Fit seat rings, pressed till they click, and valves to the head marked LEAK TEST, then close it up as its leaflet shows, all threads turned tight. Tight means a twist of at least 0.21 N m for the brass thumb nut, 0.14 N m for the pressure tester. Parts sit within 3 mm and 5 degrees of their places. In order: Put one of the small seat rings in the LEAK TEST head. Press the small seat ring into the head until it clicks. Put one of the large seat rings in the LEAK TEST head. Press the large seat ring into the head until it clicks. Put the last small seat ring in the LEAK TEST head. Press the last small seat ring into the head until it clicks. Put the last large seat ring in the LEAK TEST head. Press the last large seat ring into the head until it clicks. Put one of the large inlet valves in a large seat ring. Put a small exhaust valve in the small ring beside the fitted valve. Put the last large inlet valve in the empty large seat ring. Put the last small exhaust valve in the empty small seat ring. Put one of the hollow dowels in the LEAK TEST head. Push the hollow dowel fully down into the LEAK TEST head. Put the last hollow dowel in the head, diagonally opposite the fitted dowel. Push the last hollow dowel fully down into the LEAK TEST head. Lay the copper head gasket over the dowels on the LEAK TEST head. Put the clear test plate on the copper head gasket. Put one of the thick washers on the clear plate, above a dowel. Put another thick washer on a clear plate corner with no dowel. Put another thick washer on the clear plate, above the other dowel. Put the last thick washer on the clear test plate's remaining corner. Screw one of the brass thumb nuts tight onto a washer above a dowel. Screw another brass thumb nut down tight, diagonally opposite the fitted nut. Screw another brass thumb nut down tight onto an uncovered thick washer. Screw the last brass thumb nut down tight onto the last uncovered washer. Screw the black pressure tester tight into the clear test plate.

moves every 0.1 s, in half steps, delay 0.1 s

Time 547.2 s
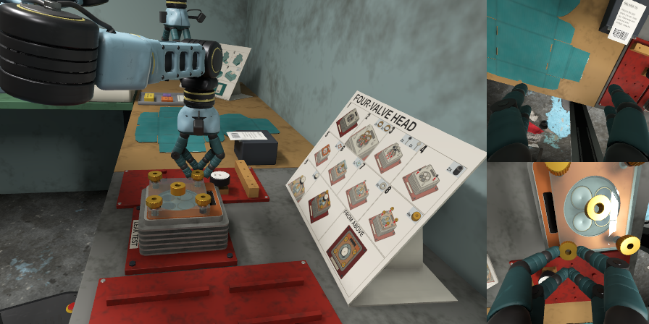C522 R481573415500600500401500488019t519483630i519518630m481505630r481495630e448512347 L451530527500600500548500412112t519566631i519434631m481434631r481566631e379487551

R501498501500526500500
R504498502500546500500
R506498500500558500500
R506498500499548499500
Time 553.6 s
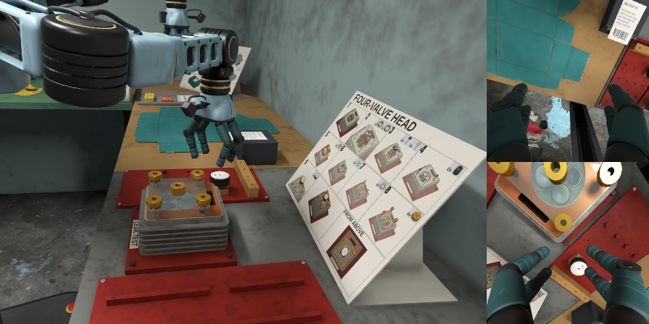C522 R489570427500600500407500538051t518466631i519534631m481534631r481467630e457516360 L451530527500600500548500412112t519566631i519434631m481434631r481566631e379487550

R512556579501382499500
R508560564501406499500
R505556545501432499500
R501538524501462499500
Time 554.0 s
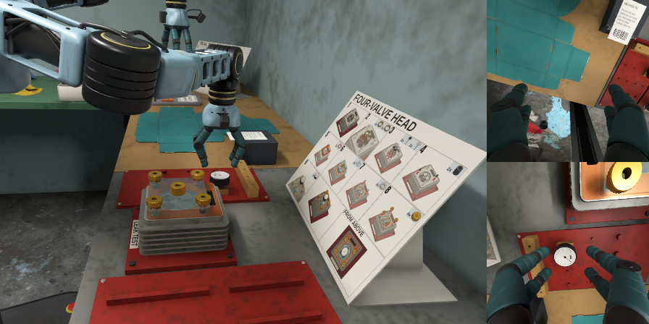C522 R491579440499600499403499474051t518466631i519534631m481534631r481466630e460520371 L451530527500600500548500412112t519566631i519434631m481434631r481566631e379487551

R500520508
hold
hold
hold
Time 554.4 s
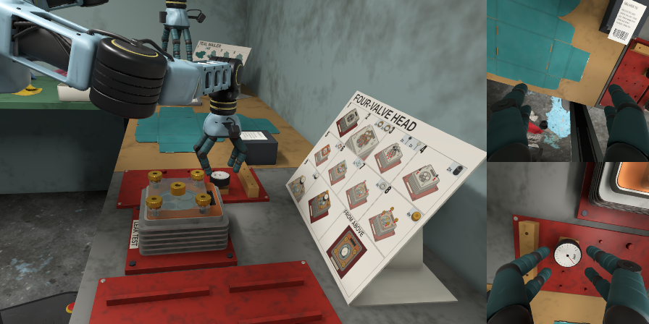C522 R492583442500600500407500463051t518466631i519534631m481534631r481466630e460521372 L450530527500600500548500412112t519566631i519434631m481434631r481566631e378487551

R497510500
R500522500
R499530499
R499528499
